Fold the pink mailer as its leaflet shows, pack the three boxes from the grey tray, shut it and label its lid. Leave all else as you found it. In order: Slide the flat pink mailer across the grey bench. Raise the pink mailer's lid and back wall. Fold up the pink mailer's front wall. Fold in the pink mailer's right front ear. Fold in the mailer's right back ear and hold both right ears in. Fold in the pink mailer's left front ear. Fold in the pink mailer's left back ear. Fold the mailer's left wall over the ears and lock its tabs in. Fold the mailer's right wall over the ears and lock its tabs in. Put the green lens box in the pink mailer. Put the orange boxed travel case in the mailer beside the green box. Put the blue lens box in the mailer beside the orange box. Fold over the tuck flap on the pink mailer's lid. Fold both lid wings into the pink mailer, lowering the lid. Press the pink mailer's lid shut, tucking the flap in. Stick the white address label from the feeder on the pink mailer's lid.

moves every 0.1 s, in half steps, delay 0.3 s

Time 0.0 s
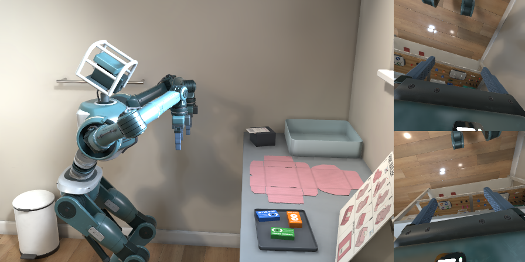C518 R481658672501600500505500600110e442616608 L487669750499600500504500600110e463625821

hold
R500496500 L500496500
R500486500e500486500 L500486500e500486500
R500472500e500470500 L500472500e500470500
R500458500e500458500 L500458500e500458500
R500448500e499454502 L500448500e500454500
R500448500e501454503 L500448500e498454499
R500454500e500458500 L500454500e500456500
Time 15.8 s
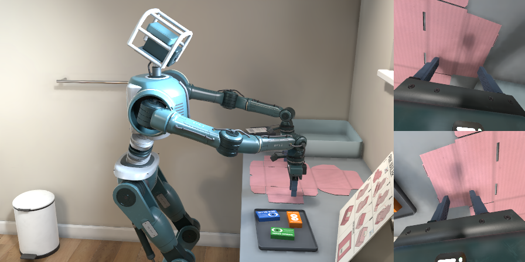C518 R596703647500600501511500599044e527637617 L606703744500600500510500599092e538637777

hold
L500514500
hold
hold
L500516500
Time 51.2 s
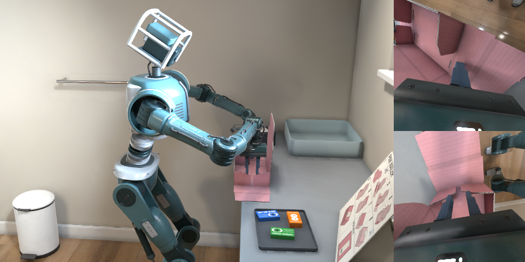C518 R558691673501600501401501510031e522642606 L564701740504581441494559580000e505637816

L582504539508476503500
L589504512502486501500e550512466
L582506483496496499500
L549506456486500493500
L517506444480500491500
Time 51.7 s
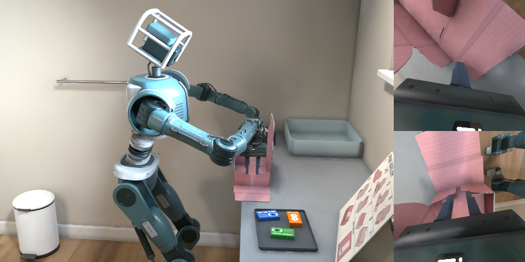C518 R558691673501600501401501510031e522642606 L582701751517585450471553580000e509636815

L500506461485500494500
L500502483492500497500
hold
hold
hold
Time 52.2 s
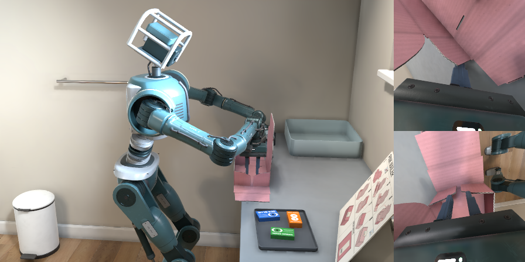C518 R558691673501600501401501510031e522641606 L588702742521578441474563574000e513640810

hold
L500502500
L498502499
hold
L500502500
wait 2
L470504491491500496500
L438506481480500494500
L419504476485500494500
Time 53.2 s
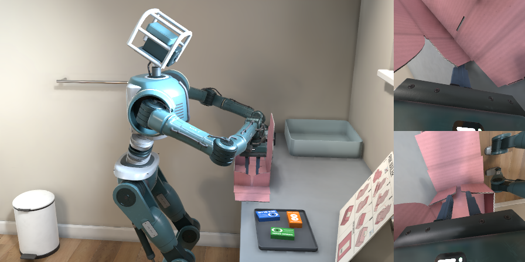C518 R558691673501600501401501510031e522642606 L587702741521578441474563573000e512641810

L421500467492500497500
L437498447
L459500428
L490500416e538514473
L510502415
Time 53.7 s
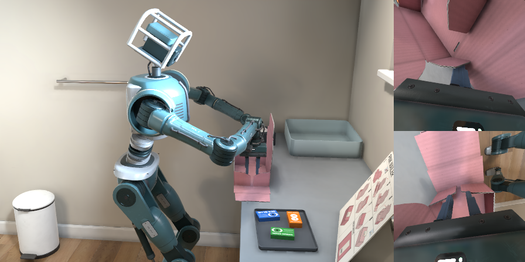C518 R558691673501600501400501510031e522641606 L573703737525571434476571567000e503640817

L528502432
L536502454
L527502478
L513500492
hold
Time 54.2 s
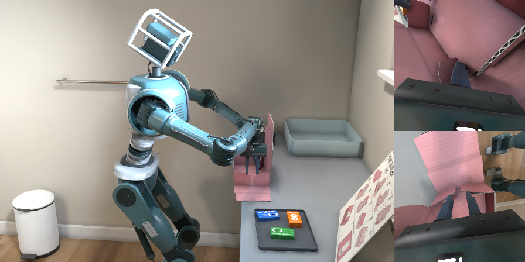C518 R558692673501600501401501510031e522642606 L570703718524571433476571567000e511643810

hold
hold
L480492522
L462480544
L466462557
L480446554500502500500
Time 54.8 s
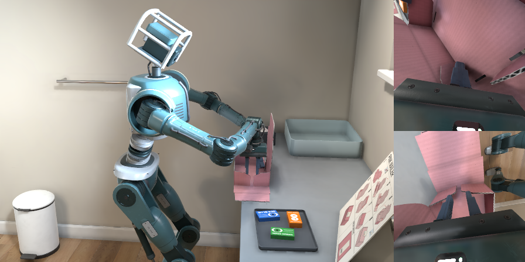C518 R558692673501600501401501510031e522642606 L573703715524571433476571567000e513645807

L482438551500510500500
L473440550499516502510
L460456555499516502506
L449478564500512500513
L442498574502504501500
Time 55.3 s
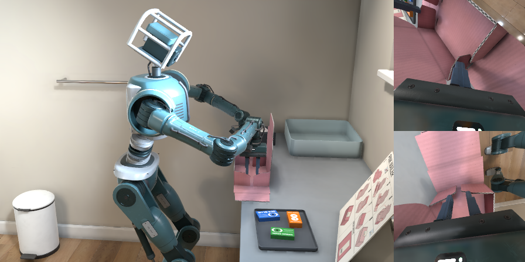C518 R558691673501600501401501510031e522642606 L566692728523571433478571567000e503636818

L442508581500496500525
L442518584500494500500
L444524585500496500525
L448530583
L452538581502500501519
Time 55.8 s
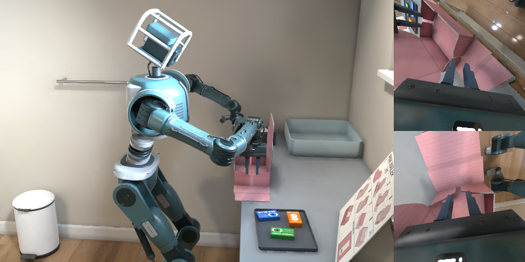C518 R558691673501600501401501510031e522642606 L553687745518571432483571568025e487624827

L456548567
L466558549
L476568527
L487576508
L494586498
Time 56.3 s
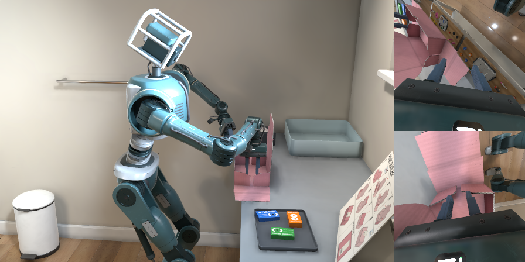C518 R557691673501600501401501510031e522642606 L540695766520571432481571568060e474611829

L497588493
L498560496
L499524497
hold
hold
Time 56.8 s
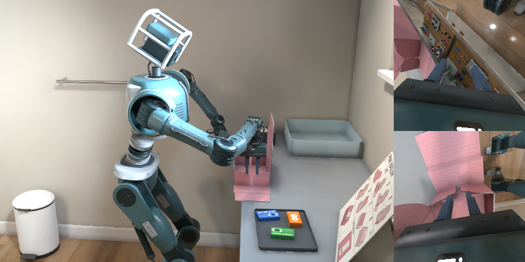C518 R557691673501600501401501510031e522642606 L536715769520571432481571568060e480620828

hold
hold
L502498501
L503498502
L504498501
L503500499
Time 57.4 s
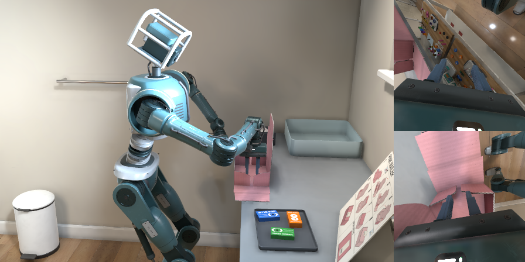C518 R557691673501600501401501510031e522642606 L536718768520571432481571568060e481622828

hold
hold
L529508500
L558512501
L566506499
L554494498
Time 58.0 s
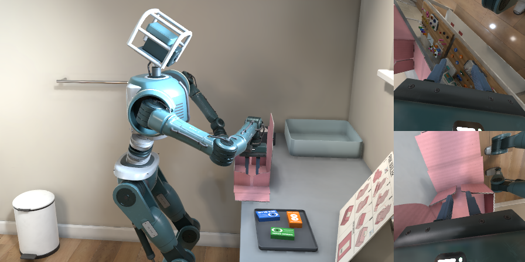C518 R557691673501600501401501510031e522642606 L536718768520571432481571568060e481622828

L530470499500502500500
L514446497500506500500
L505430493500512500500
L505428489501516498500
L511424476501514496500
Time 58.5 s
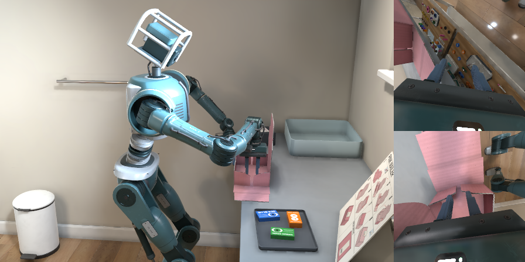C518 R557691673501600501401501510031e522642606 L549717769519571432481571568059e486627826

L519420465501512491508
L535428456502508487500
L550442452504506483508
L562452445505506482500
L563456439507506478500e541514489
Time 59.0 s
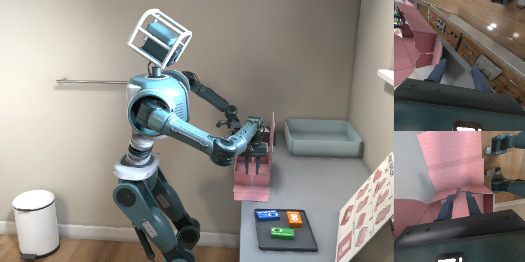C518 R557692673501600500401501510031e522642606 L551697764514571431492570570062e483621828

L560462434513502475500
L550466430518500474506
L536472423521498476500
L525478420521496476505
L515492428526496476500
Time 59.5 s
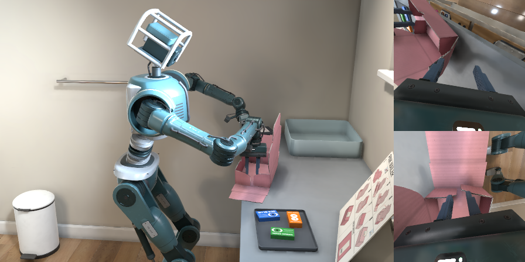C518 R558691673501600501401501510031e522642606 L565684750523572435508565575070e491624825

L511504442529494476500
L508520450530492477500
L504534452530488482500
L501550460532488485500
L501558474533488487486e555540445
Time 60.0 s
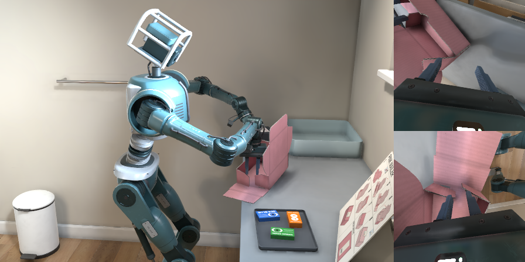C518 R558692673501600500401501510032e522642606 L571680732541578452518544588080e504628819

L500564493533488491500e545534448
L501562506532488495469
L501554513527490499500
L500568529527492504463
L503572538522492507500
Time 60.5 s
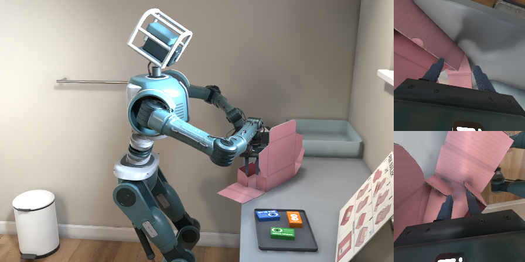C518 R557692673500600501401500510032e522642606 L572692724556580479514516598067e518638807

L506564541518494510468
L504504512
L499494509503500502479
L500498507
L501500506
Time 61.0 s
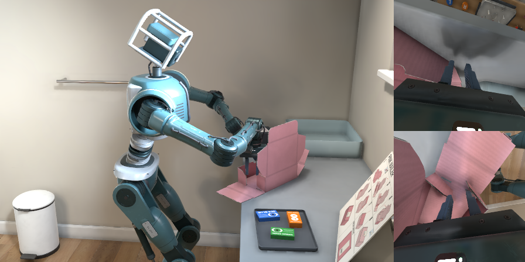C518 R558693673500600500400500510032e522642606 L572701727558581494509502600022e521642802

hold
hold
hold
hold
hold
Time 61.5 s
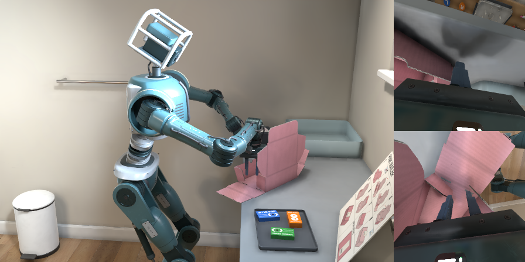C518 R557693673500600501401500510032e522642606 L572700729557582495509500600000e520641803

hold
L498502499
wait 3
L500464500
L501430498502502501528
L502422489504512508500
L505438479509526518540
L509454462514544529540e537456474
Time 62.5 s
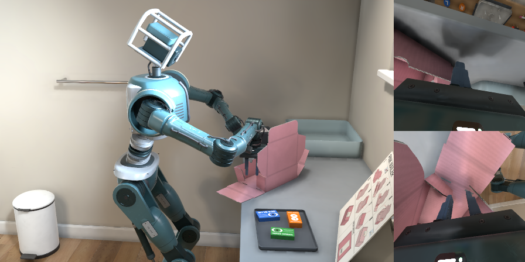C518 R557693673500600501401500510032e522642606 L571698729557582495509500600000e520641803

L511468449518556537540e548458458
L516482438517558538540
L520496431515552535540
L527506422515548532533
L532510415514544526500
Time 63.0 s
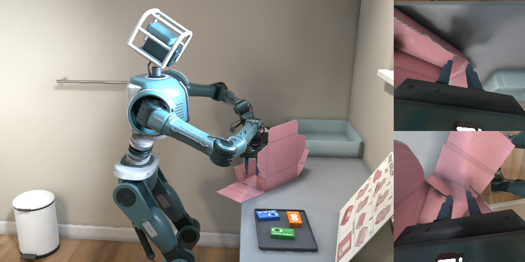C518 R557693673500600501401500510032e522642606 L573683722539592490537495593037e528630799

L534514422509532518500
L536524437505518511500
L535550456
L529576469
L520588482e499534466
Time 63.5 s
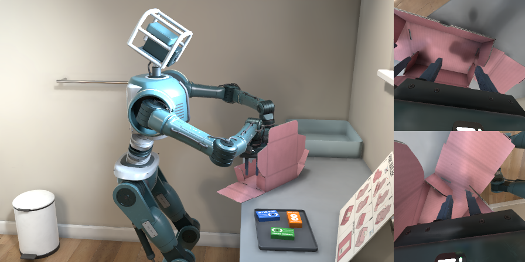C518 R557693673500600501401500510032e522642606 L581684700508599492573500569079e542629770

L510584492501500498500
L506564499
L502546501
L502530501
R500500500 L500520500
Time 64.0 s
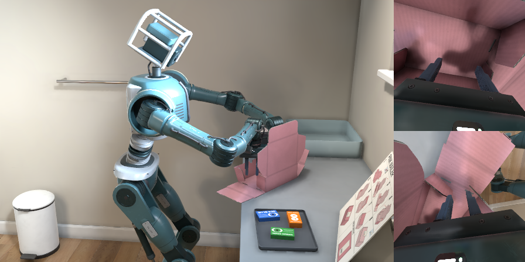C518 R557693673500600501401500510032e522642606 L586701694507599492574500567079e542636762

R501492498
R503482499500500500503
R503468499e507478497
R502458501499500502513
R503456499
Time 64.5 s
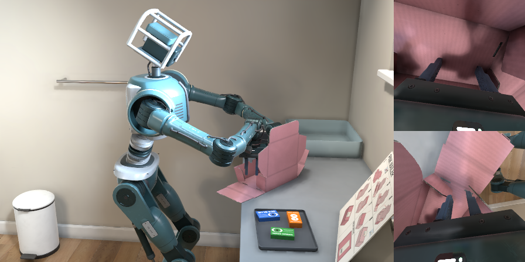C518 R557692673500600501401500510032e522642606 L586706694507599492574501567079e542639761

R504462498502504501513
R505472493502510501500
R507482490501518503517
R511486488501530506500
R513490485503540507523
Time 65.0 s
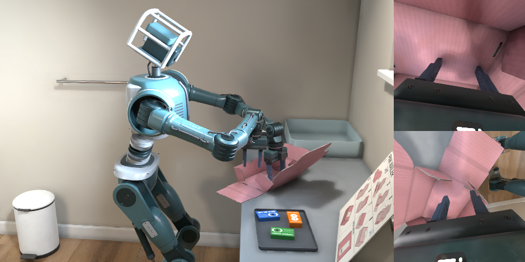C518 R557682673500600501401500511054e523637606 L586706694507599492574501567079e542638760

R515492479504550508500
R517494475503556509529
R518496474505564511500
R518498474505566511500
R514500480504544508500
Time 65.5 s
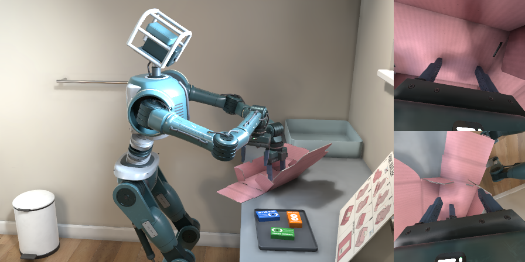C518 R559678669496600503408495539088e523636604 L586706694507599492574501567079e542638760

R507502493501518503500
hold
hold
R501526498502496501500 L500520500
R500550500502492501500 L500522500
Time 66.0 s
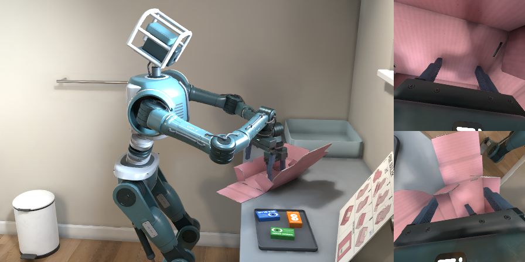C518 R562678664492599509434488574109e521638601 L586706694506599492574501567079e542638760

R498554499502492501500
R496536502502494501500 L500524500
R489520509500496500500
R482508519500496500500
R477506526
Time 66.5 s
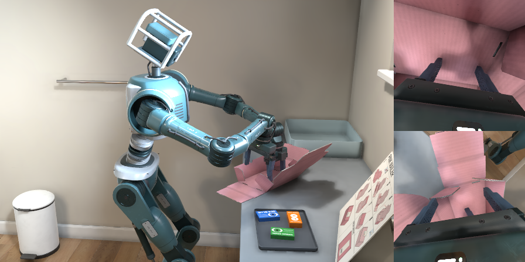C518 R562685664491599509431487571109e520641601 L586706694507599492574501567079e542638760

R477508526501498503500e503502507
R479512524
R483512522502498501500
R486512517
R491512513500498500500
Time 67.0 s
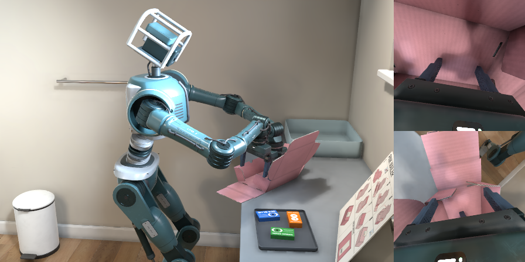C518 R557687669492599509429488569109e520642603 L586706694507599492574501567079e542638760

R495512507497498498500
R498512503493500495497
R502512501495502497500
R506510499497502498488
R509510497498504499500
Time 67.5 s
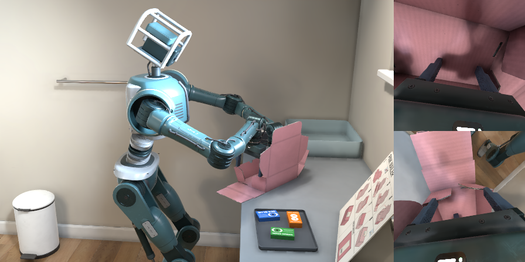C518 R554689673493600507428490568109e520643604 L586706694507599492574501567079e542638760

R512510496498508499491
R512512496498508499500
R511512498498508499491
R509514497497506498500
R509514497497506498490
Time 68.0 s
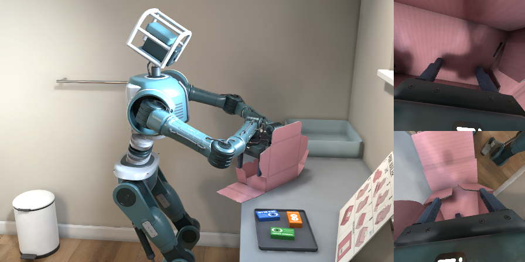C518 R555689672496600504430494571088e520643605 L586706694507599492574501567079e542638760

R508516496495504497500
R505516496495502497500
hold
hold
R501514498500490500500 L488524514501486498500
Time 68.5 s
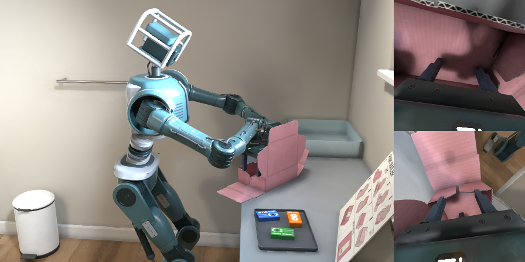C518 R557691672499600502433498575069e521643605 L586706694507599492574501567079e542638760

R501514498500478500500 L477524526501474498500
R502516497499472502500 L465524537503468499500
R502516497499470502500 L460526541503468502500
R502516497499470502500 L458526539505468503500
R499516497499470502500 L457526538505468503500
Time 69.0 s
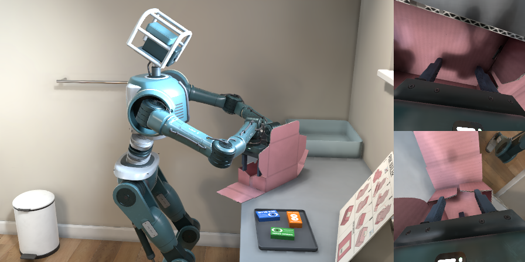C518 R557690672501600501428500570069e521643605 L585706695508599491568501573079e541639763

R499516497499470502500 L453526536505468503500
R499516497499470502500 L450526534504468505500
R501516498501472503500 L450526531505470506500e489508526
R501516498501472503500 L449526528504468508500e489508524
R501516498500472500500 L447526524503468507500e487512523
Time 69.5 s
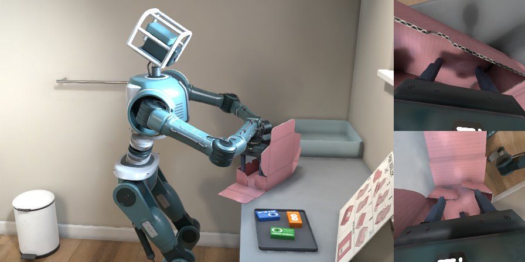C518 R557690672501600500413501549069e521642605 L576706702512599493545501589079e538640774

R499514497499470502500 L445526520504468505500
R499514497501470503500 L443526516503468507500
R501514498501472503500 L444526515503472507500
R499514497499482502500 L457526509501482506500
L475526507501492506500
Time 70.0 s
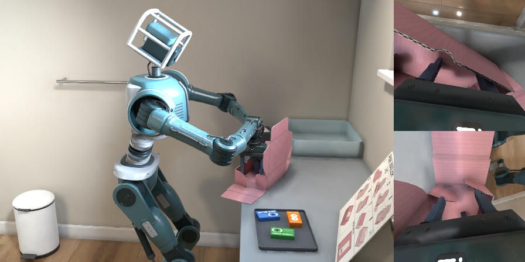C518 R557691672501600500403501526069e522641605 L567706707513599497519501598079e536641780

hold
R501514498
L488524504
L493516503502498511500
L497506501502498518500
L497502501501498523500
